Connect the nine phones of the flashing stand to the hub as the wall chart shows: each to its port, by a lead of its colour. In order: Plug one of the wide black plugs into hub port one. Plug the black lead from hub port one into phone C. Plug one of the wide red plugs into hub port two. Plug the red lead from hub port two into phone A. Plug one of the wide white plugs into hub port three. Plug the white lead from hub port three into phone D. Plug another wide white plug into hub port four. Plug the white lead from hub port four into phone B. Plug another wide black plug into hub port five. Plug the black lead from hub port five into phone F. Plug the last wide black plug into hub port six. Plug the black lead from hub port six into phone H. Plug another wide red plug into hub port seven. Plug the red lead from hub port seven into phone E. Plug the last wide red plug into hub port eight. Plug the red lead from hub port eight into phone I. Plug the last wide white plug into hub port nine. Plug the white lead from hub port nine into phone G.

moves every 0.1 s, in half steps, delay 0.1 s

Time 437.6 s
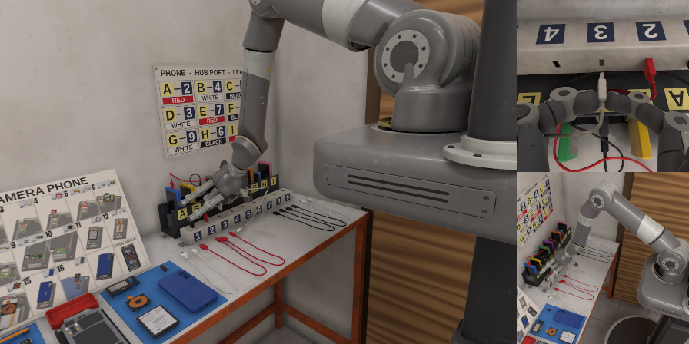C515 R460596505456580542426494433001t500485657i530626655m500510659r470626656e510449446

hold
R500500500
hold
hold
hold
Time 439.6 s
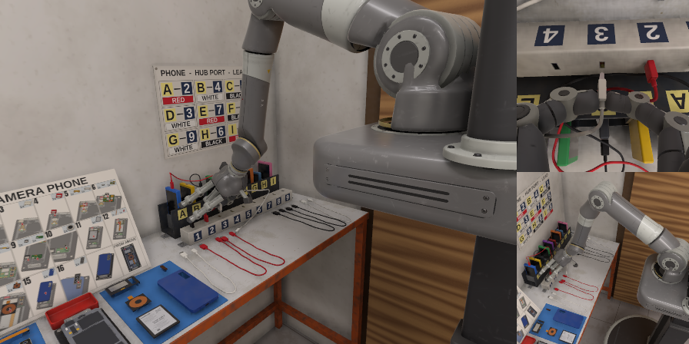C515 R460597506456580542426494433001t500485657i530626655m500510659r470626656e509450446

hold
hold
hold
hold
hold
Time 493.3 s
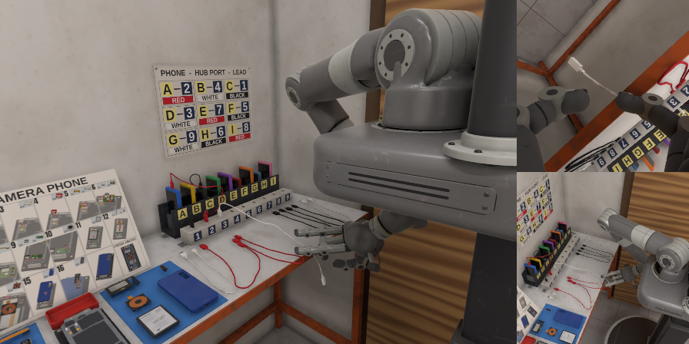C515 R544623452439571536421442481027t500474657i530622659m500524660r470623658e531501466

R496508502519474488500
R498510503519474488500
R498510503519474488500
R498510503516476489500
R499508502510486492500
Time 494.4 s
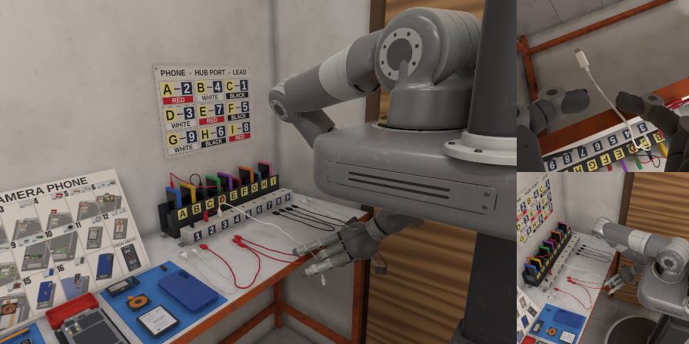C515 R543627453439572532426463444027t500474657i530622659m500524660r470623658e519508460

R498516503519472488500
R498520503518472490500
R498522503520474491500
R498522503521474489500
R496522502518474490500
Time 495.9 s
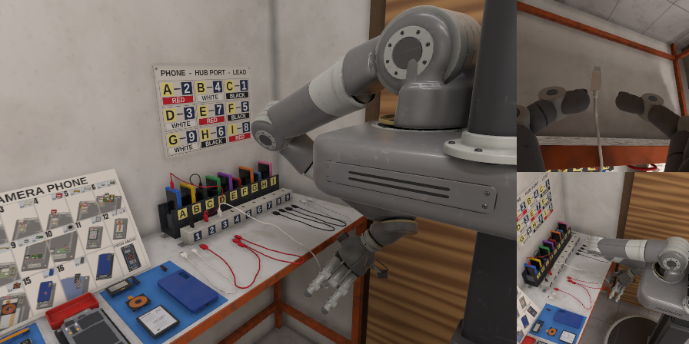C515 R541638455440574528459501409027t500474657i530622659m500524660r470623658e508524448

R499524502502524497500e493506491
R497524505503524495500e494502494
R494520506504522498500e493500496
R490512508503514499500e489496496
R485506510501508498500e485492493
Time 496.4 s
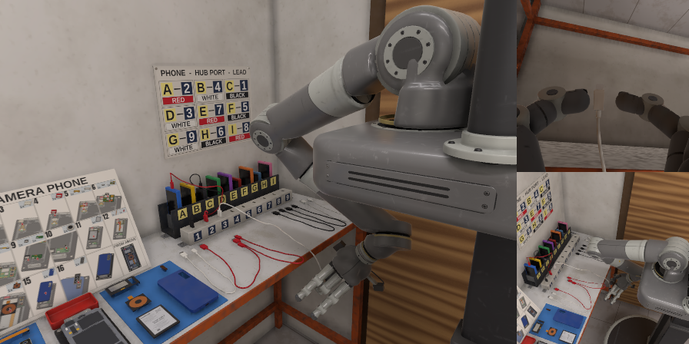C515 R540644457448575541441504419027t500474657i530622659m500524660r470623658e507525447

R487502511
R491500507
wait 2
R500500500
hold
Rt500504500i500503497m500496500
Rt500505500
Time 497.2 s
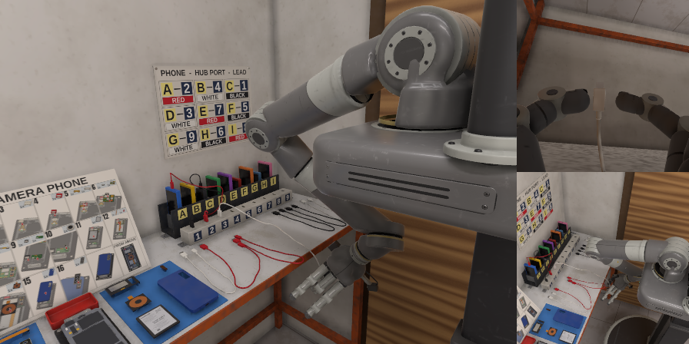C515 R538645459450575543439504421027t500474657i530622659m500524660r470623658e504524446

Rm500496500
Rt500504500i500503497m500496500
Rm500496500
Rt500503500m500496500
Rt500503500m500496500
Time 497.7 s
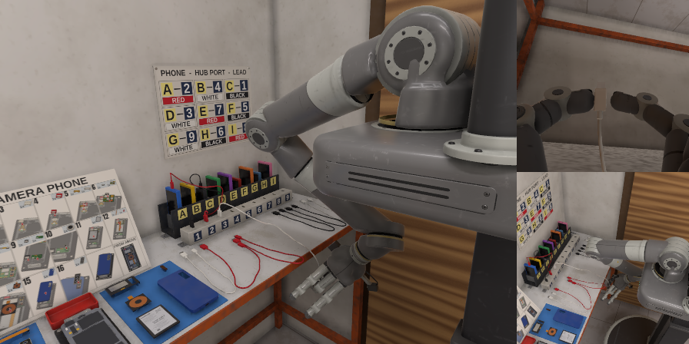C515 R538645459450575543439504421015t500479658i530621660m500518660r470623658e504524446

Rt500504500m500496500
Rt500504500m500496500
Rt500504500m500496500
Rt500501498i500503497m500496498r500501499
Rt500506496i500500499m500488493r500498502
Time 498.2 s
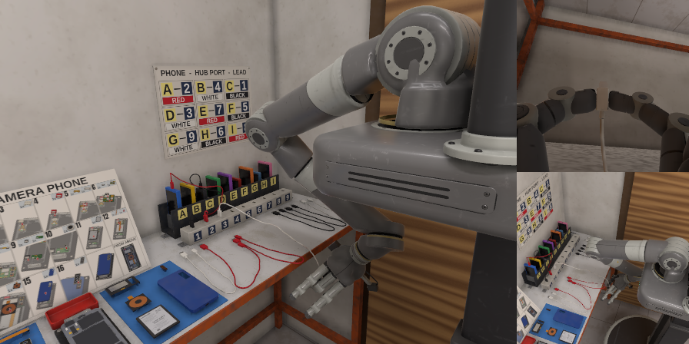C515 R538645459450575543439504421008t500483658i530621660m500514660r470623658e504524446

Rt500511493i500496503m500481488r500494505
Rt500512493i500494505m500481488r500491507
Rt500511494i500494504m500486492r500491507
Rt500511495i500496503m500486493r500493505
Rt500500504i500512490m500502505r500513489
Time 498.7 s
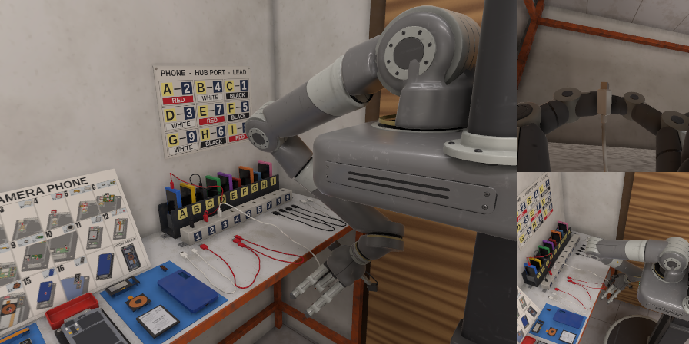C515 R538645459450575543439504421000t500489654i530612668m500505656r470611668e504524446

Rt500501504
Rt500499502m500500502r500515488
Rt500506497i500502498m500489494r500505495
Rt500512493i500495504m500480487r500498501
Rt500513491i500491507m500478484r500493506
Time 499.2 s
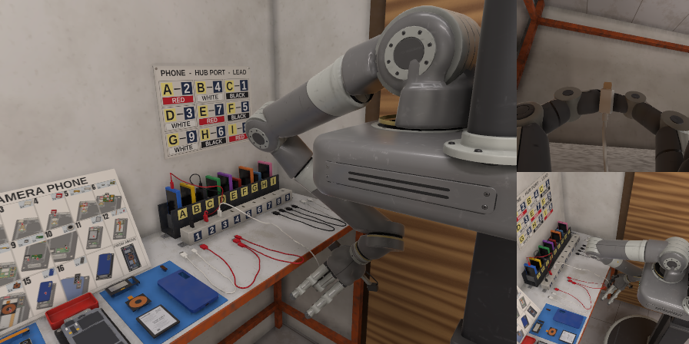C515 R538645459450575543439504421000t500489658i530622660m500507660r470620661e504524446

Ri500492506m500479485r500493505
R501500498501506498500t500513492i500494504r500495503
R503500495501514498500t500512492i500498501r500496503
R504500493504522498500t500509494i500497502m500484489r500492505
R506500494507528497500t500505496i500496502m500490493r500492505
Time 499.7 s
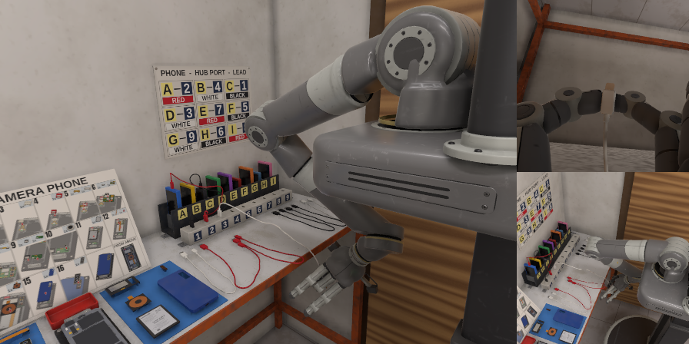C515 R539645458454575547434506425000t500490657i530605672m500506660r470610669e504523446

R507500492507532497500i500498501m500491494r500492505
R505500491505536499500t500510493i500504497m500483488r500496502
R505500491505536499500t500512492i500508495m500480486
R504500493507534497500r500500499
R503500495507534497500i500508495r500499500
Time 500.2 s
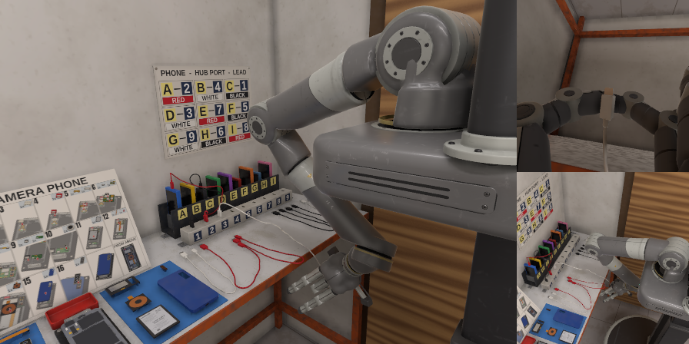C515 R541645456473573563413511451000t500491656i530600675m500505658r470601674e506520449

R503500495507534497500r500498501
R502500497507534497500t500512493m500481487r500495502
R501500498507534497500
R499500497505536496500
R498500499505536496500r500498501
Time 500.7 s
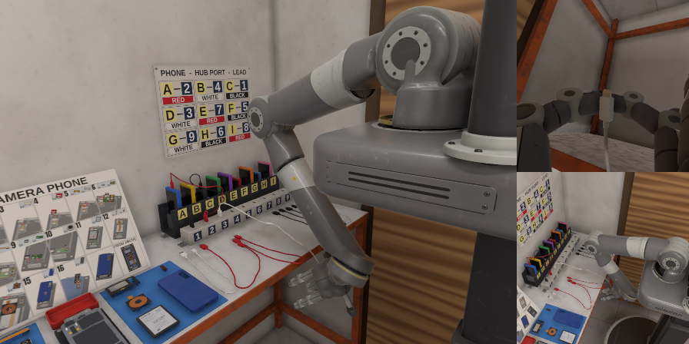C515 R542645456498569573403516483000t500491656i530603673m500505659r470596676e506517449

R497500501507534497500
R497500501507534497500e502492504
R500500500505528499500t500512493
R499500502504518498500
R500500500501510498500t500512493i500505497
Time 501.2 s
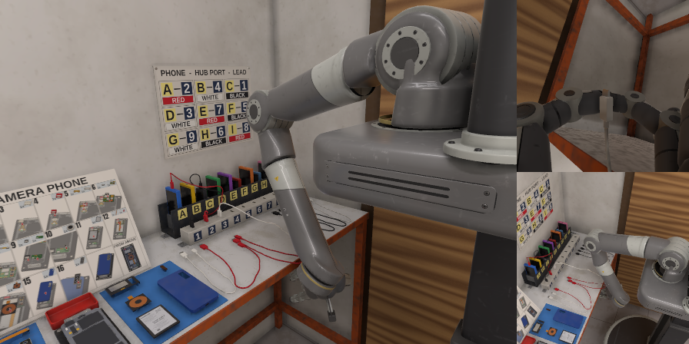C515 R542645456522565573403518513000t500490656i530603673m500506660r470595676e505515450

hold
hold
hold
Rt500506495i500504497m500487490r500507496
Rt500492500i500505496m500505497r500517491
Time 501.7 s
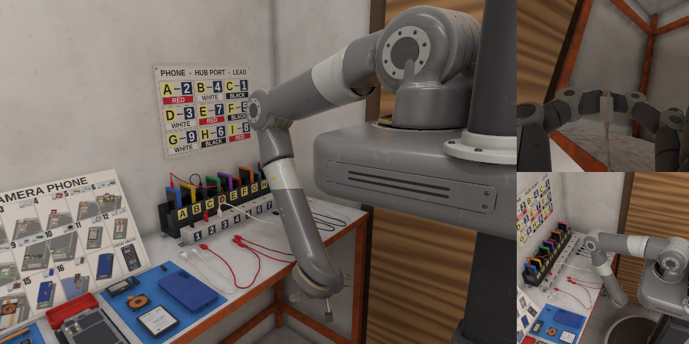C515 R542644456525564572403519516000t500490657i530608670m500506660r470595676e505514450

Rt500484503i500513490m500518500r500522486
Rt500484502m500520501r500520486
Rt500485501r500515488
Rt500491500i500505496r500509493
Ri500505496
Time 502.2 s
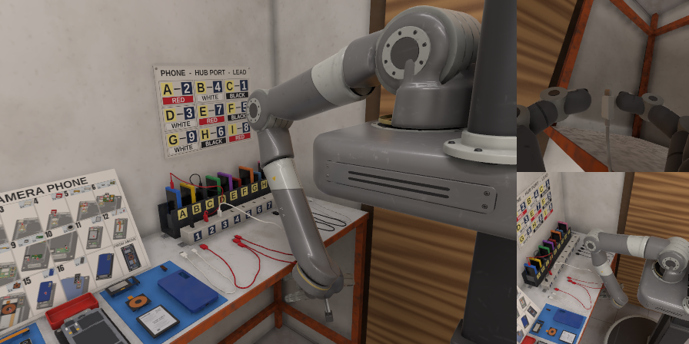C515 R542644456524564572403519516028t500474658i530620662m500525660r470621660e505514450

Ri500505496r500503498
hold
hold
hold
hold
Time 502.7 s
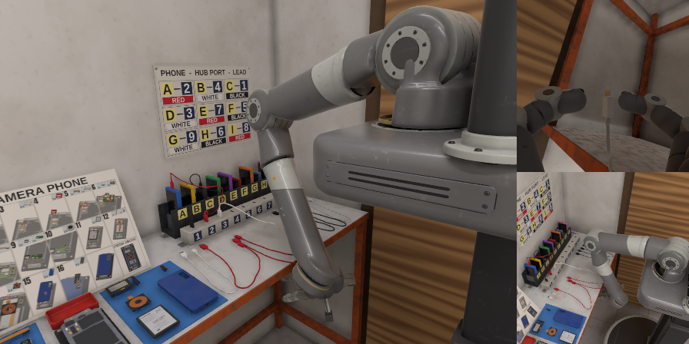C515 R542644456524564572403519516033t500470658i530624657m500527660r470625656e505514450

hold
hold
hold
hold
hold
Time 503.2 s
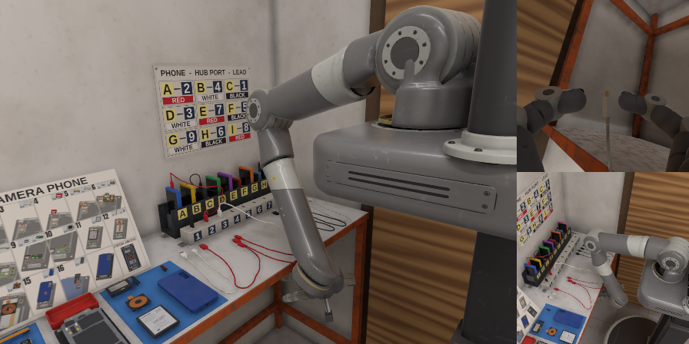C515 R542644456524564572403519516033t500470658i530625657m500527660r470625657e505514450

hold
R497500493t500503500m500497500
R495500485500498500500t500504499i500499501m500496498r500498502
R495498481497494501500t500503500i500500499m500497500r500499500
R497498482495488501500t500504499i500498502m500495498r500498501
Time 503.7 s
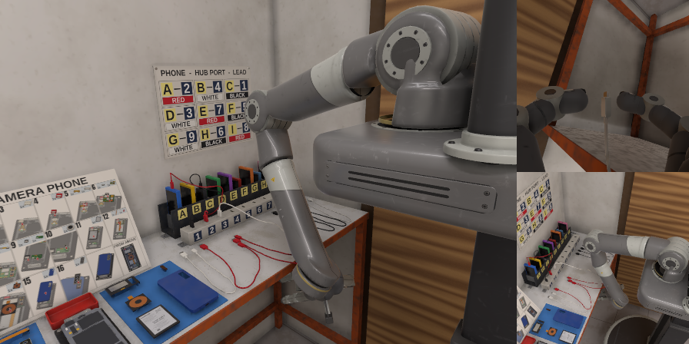C515 R541644453523565573403519515028t500473658i530624657m500524659r470625657e504515449

R501496491490480501500t500501500i500501499m500500501r500500499e505492508
R505492499487472499500t500501499i500499501m500496499r500502498e514486515
R508490502484468500500t500499500i500500499m500502501r500505496
R508492502484468500500i500502498
R508492502487468502500t500499501i500503497
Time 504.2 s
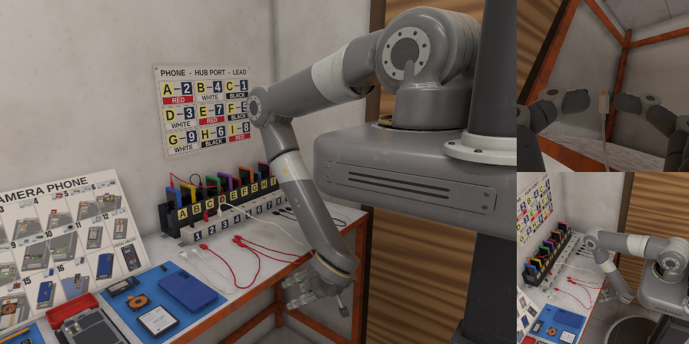C515 R542643452507573568402519489024t500474657i530620661m500522659r470620661e505512451

R507492504487466502500i500503497r500504496
R507492504487466502500i500505496
R508492502489466503500i500503497e511494509
R507492504491466504500r500504496
R507492504492466505500i500505496
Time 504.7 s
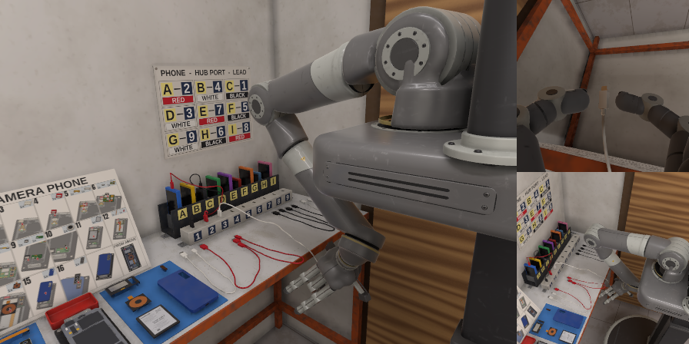C515 R543641452484580558411514456027t500473658i530621661m500524660r470622660e507509453

R507492504494466506500i500505496
R507492504494466506500
R507494504494466506500r500504496
R507494504496464507500
R509494505498464508500
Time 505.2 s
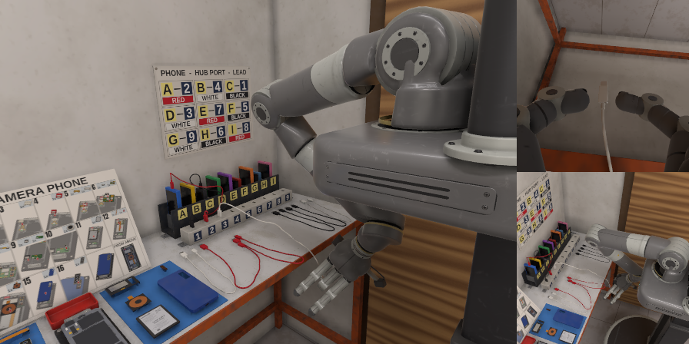C515 R544639453463582544430507429027t500473658i530624657m500524660r470622659e509511454

R509494505498466508500
R507494504499466509500
R504492505501466510500
R507494504501466510500
R507494504501468510500
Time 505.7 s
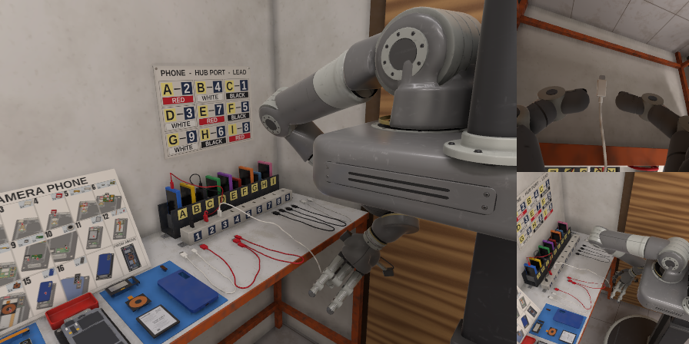C515 R546637454444578527458502409027t500473658i530625657m500524660r470622659e513516455

R505496503501476510500
R503498502500484507500
R502498501
R499498502502498501500
hold
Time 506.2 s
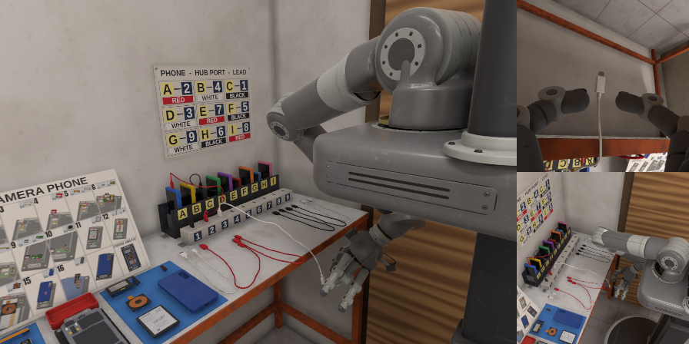C515 R547636454436575517474500404027t500473658i530625657m500524660r470622659e518519457

R500500500
R500502500500502500500
R497504501498506499500
R496508500499512497500
R491516499501522494500
R487522499500530493500
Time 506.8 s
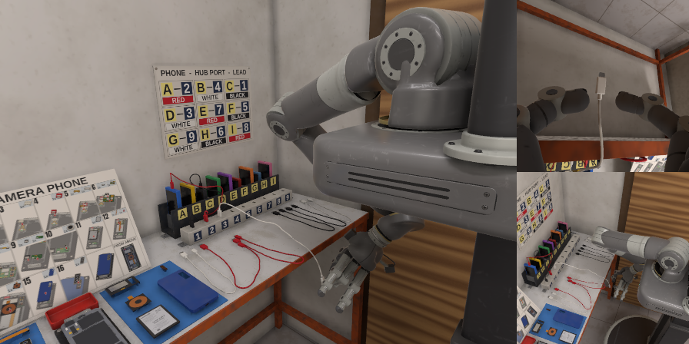C515 R546637454437575520469500405027t500473658i530625657m500524660r470622659e518519456

R484522500500532493500
R485520502501528494500e480496490
R484514504500520496500
R481508508499512497500
R485502510
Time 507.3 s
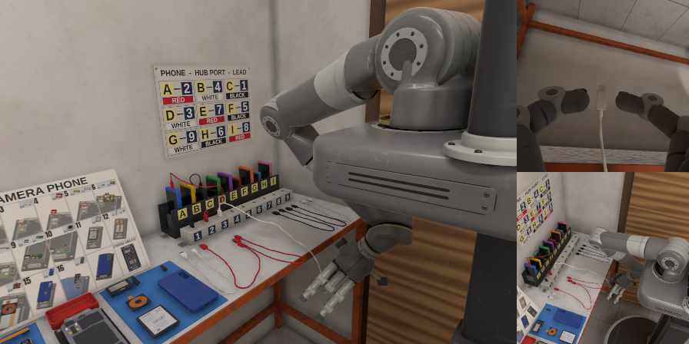C515 R542643455449578536446503416027t500473658i530625657m500524660r470622659e513517455

R490500508
R495500504
hold
hold
Rt500505500m500495500r500503497
hold
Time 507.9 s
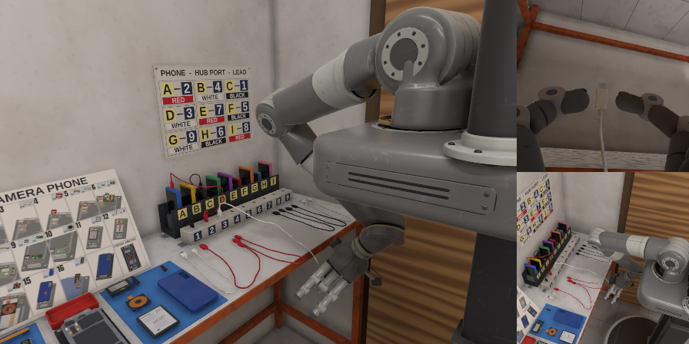C515 R540643457450578537444503417027t500473658i530625657m500524660r470622659e511516454

Rt500505500m500495500
Rt500504500m500495500r500503497
Rt500503500m500495500
Rt500503500m500495500
Rt500504499m500495500
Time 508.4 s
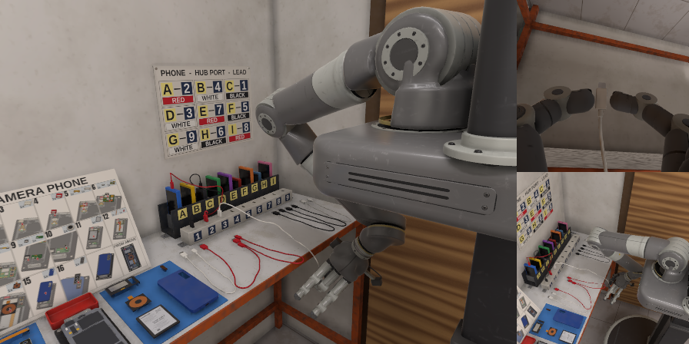C515 R540643457450578537444503417014t500479658i530625657m500517660r470621660e511516454

Rt500504499m500495500
Rt500500499m500499500
Rt500504497i500498502m500492495r500502498
Rt500509495i500494505m500484490r500499501
Rt500513492i500493506m500479486r500495504
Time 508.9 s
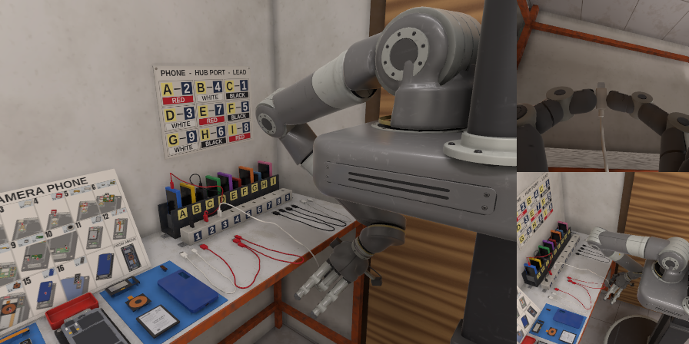C515 R540643457450578537444503417009t500481658i530625657m500513660r470620661e511516454

Rt500512493i500492506m500481488r500493505
Rt500513493i500492506m500480488r500492506
Ri500492506r500492505
Ri500492505r500492505
Ri500492505
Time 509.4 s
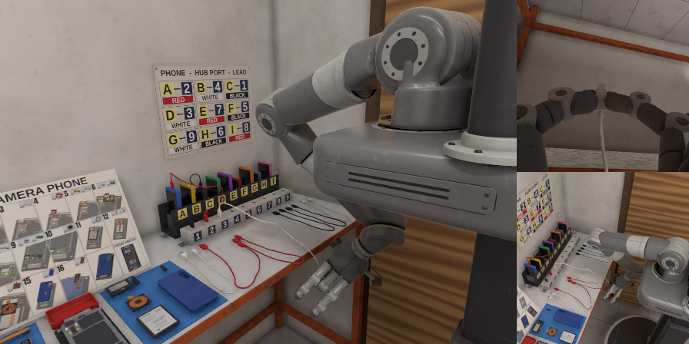C515 R540643457450578537444503417005t500483657i530613666m500512659r470611668e511516454

R501500498500504500500i500492505r500493504
R502498497503510499500i500492505r500493504
R503498495504518498500i500492505
R504500493505526496500i500494503r500496502
R507500492507532497500
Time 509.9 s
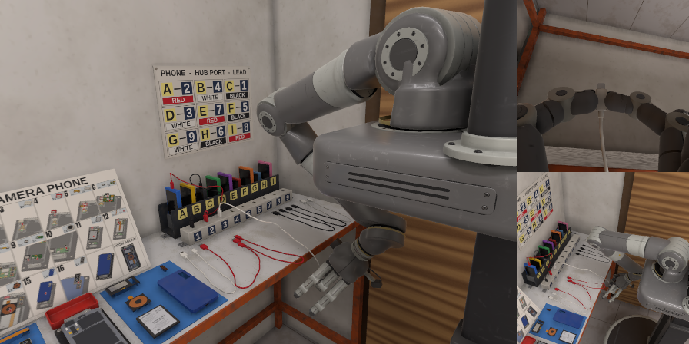C515 R540643456454578542438505422005t500483657i530602674m500512659r470601674e512515454

R507500492508534498500
R505500491508534495500i500498501r500497501
R504500493508534495500
R503500495508534495500
R503500495507534497500i500498500r500498501
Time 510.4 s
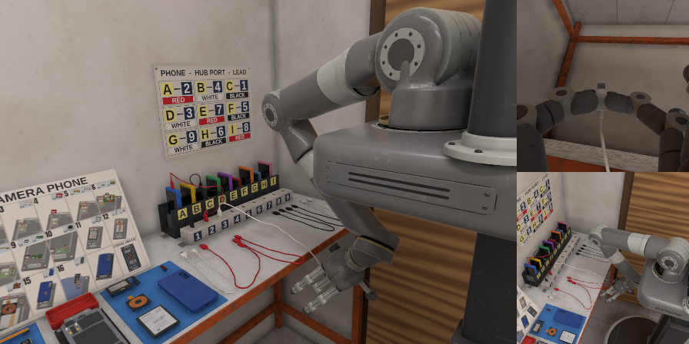C515 R542643455473576559417512446005t500483657i530597676m500512659r470596676e515514457

R503500495507534497500
R500500496509534496500
R499500497509534496500
R501502498507536497500
R498502499507536497500
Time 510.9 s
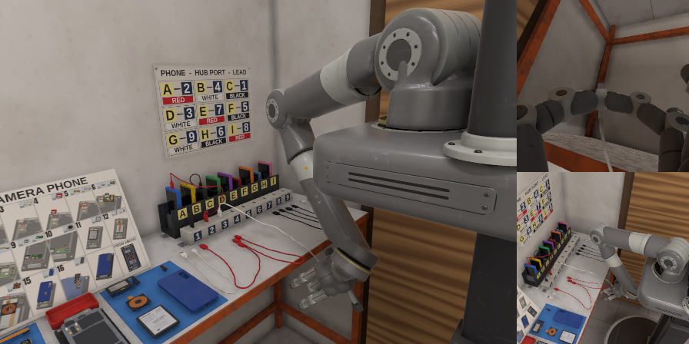C515 R543643454497572570404518478005t500483657i530595676m500512659r470595677e517514458

R497500501508534495500e500500500
R497500501508528495500
R499500502507522497500
R500500500503514499500
hold
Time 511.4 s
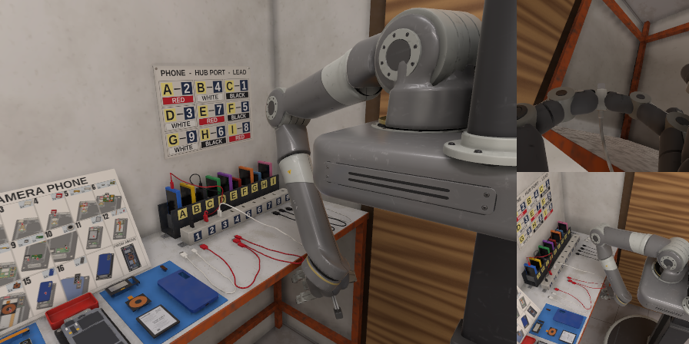C515 R544643454521567572403522508005t500483657i530595676m500512659r470595677e517514458

R500500500
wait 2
Rt500506497m500489494
Rt500499500m500499500
Rt500498500m500501500
Rt500497500m500502500
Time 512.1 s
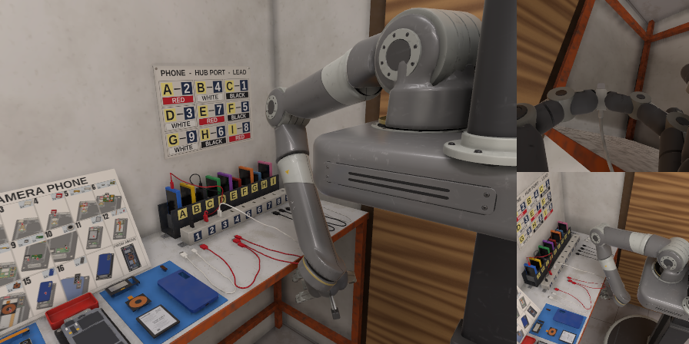C515 R544643454522567571403522510006t500482657i530595676m500512659r470595677e517514458

Rt500497500m500503500
Rt500492500i500508496m500509499r500509496
Rt500488502i500516492m500514500r500517491
Rt500492501i500522487m500511500r500517490
Ri500519488m500507501r500515490
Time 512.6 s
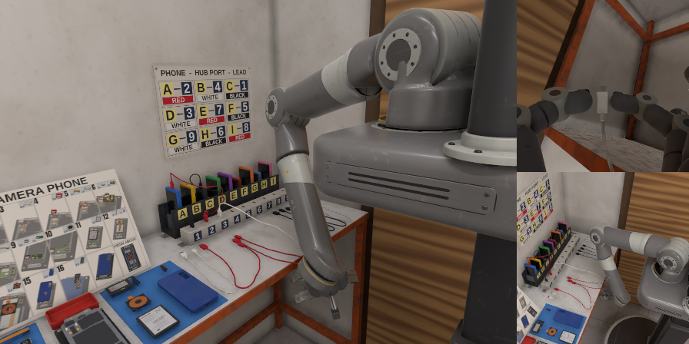C515 R544643454522567571403522510022t500475657i530602673m500521659r470602673e517514458

Ri500514490r500513491
Ri500509493r500512491
Rr500508493
Ri500502498r500505496
hold
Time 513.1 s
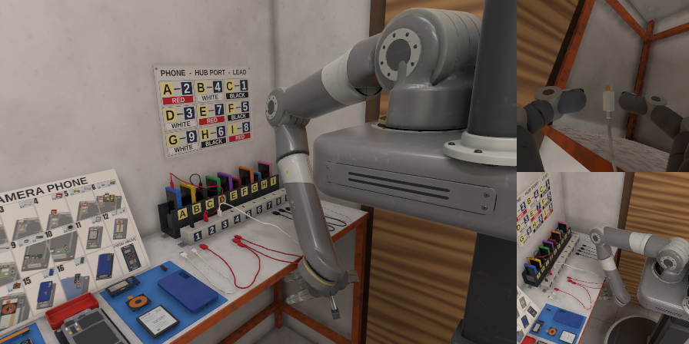C515 R544643454522567571403522510034t500470658i530623658m500527660r470622659e517514458

hold
Ri500503497
hold
hold
hold
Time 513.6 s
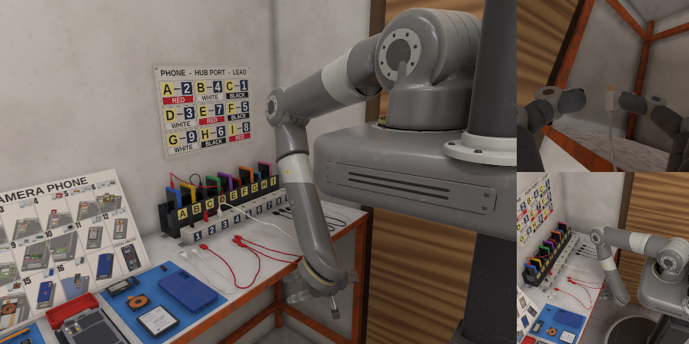C515 R544643454522567571403522510034t500470658i530622659m500527660r470625657e517514458

hold
hold
hold
R497500493t500504500i500502498m500497500
R497500486t500504498i500501499m500495498r500499501
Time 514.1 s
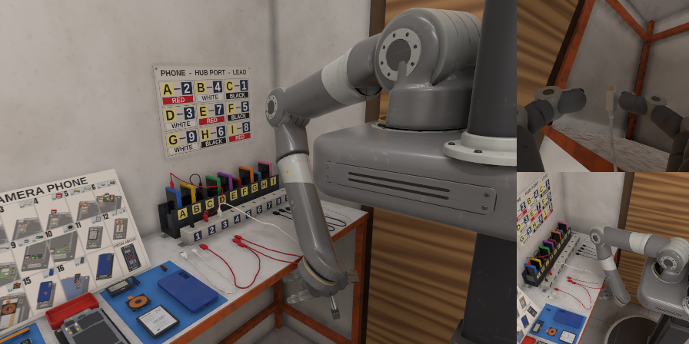C515 R544643454522567571403522510034t500470658i530622659m500527660r470624657e517514458

R495500478500498500500t500503500i500502498m500497500r500500499e494510494
R494498475498494499500t500503499i500502498m500494498r500499501e495512492
R500498481495486501500t500501501i500504497m500500501r500500499
R503500490489480503500t500502499i500502498m500495499r500501499
R509498496486474503500t500499500i500504496m500502501r500503497
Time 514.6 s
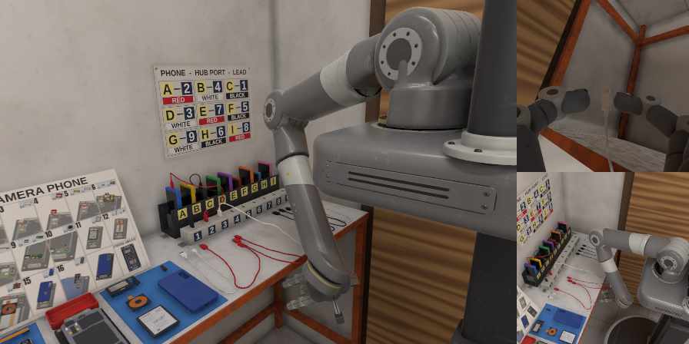C515 R543643449516569570402521502024t500474658i530622659m500522659r470622660e516516456

R511498502487470506500i500502498m500502501r500505496
R511498504487468506500e514486511
R514496504487468506500e514490508
R514498504490468505500r500501499e508492507
R511498504490468505500
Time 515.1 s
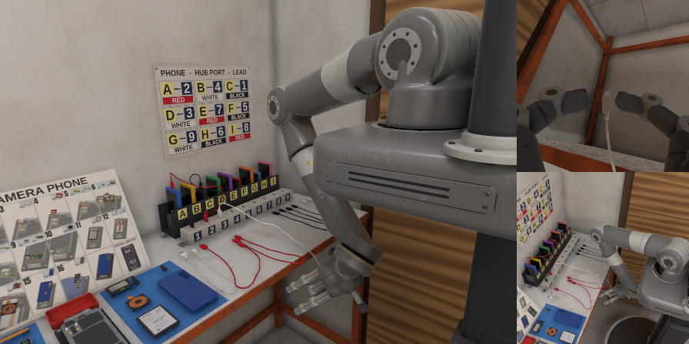C515 R545642449493577563405515471027t500473658i530625657m500524660r470625657e518512459

R511498504491468507500
R511498504493466508500
R511498504492466509500
R511498504492468509500
R510498506493468508500
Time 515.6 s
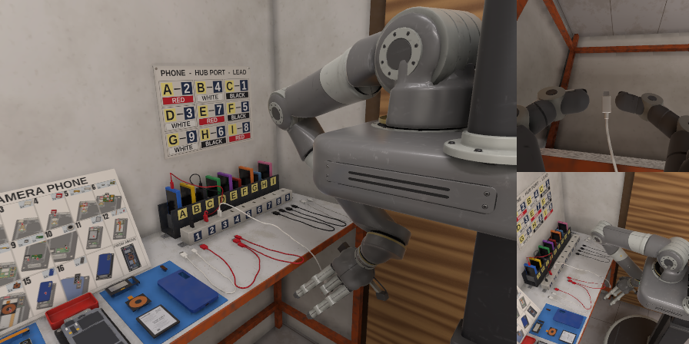C515 R548642450469581550419505441027t500473657i530625657m500524660r470625657e519513459

R508496507494468506500
R502494508491468504500
R498492511489468503500
R496492514489468503500
R496492514489468503500
